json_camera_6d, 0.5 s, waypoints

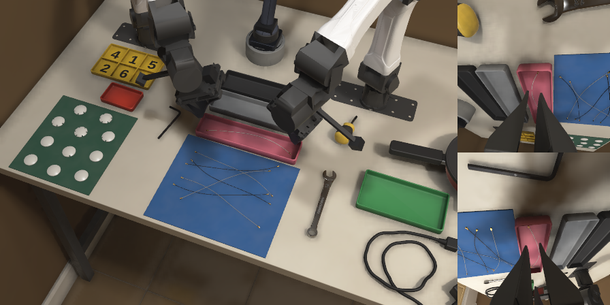R -66 -92 1243, 46 56 69, 17 -82 55, 16. L 148 -30 1188, -26 31 91, -64 65 -41, 15. Camera 1012, -1 -59 -81
{"right": {"position": [-0.066, -0.092, 1.243], "rotation": [-0.874, 0.135, 0.467, 0.167, -0.819, 0.549], "gripper": 0.016}, "left": {"position": [0.148, -0.030, 1.188], "rotation": [0.719, 0.694, -0.028, -0.643, 0.650, -0.406], "gripper": 0.015}}

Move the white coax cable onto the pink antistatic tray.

{"right": {"position": [-0.094, -0.116, 1.219], "rotation": [-0.872, 0.134, 0.470, 0.170, -0.819, 0.548], "gripper": 0.016}, "left": {"position": [0.166, -0.037, 1.151], "rotation": [0.717, 0.697, -0.024, -0.644, 0.649, -0.404], "gripper": 0.015}}
